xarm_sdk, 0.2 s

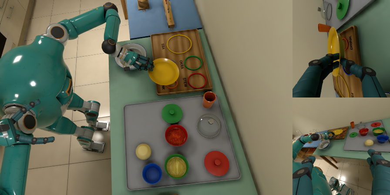R 244 -250 1125, 65 58 -50, 49 -82 -30, 126, tips 0 -75 146, 12 74 147, -12 74 147. L 574 153 908, 82 -11 -56, -55 7 -83, 0, tips 0 5 141, 12 -9 146, -12 -9 147. Base. Camera 710 -449 1761, -14 44 -88, 99 12 -10
right.set_servo_cartesian([243.8, -250.2, 1125.0, -148.5, -54.4, 4.6])
right.set_gripper_position(850)
right.move_thumb(0.0, -74.9, 145.6)
right.move_index(11.5, 73.6, 146.7)
right.move_middle(-11.5, 73.6, 146.7)
left.set_servo_cartesian([573.6, 153.3, 908.0, -123.9, -0.1, -97.2])
left.set_gripper_position(0)
left.move_thumb(0.0, 5.5, 140.8)
left.move_index(11.5, -8.6, 145.9)
left.move_middle(-11.5, -9.4, 146.8)
base.move(0.0, 0.0, 0.0)

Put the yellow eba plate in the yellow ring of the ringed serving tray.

right.set_servo_cartesian([243.7, -250.3, 1125.0, -148.5, -54.3, 4.6])
left.set_servo_cartesian([593.3, 202.0, 906.1, -123.5, 0.1, -87.7])
left.move_thumb(0.0, -12.6, 130.8)
left.move_index(11.5, 13.2, 133.8)
left.move_middle(-11.5, 14.4, 132.9)
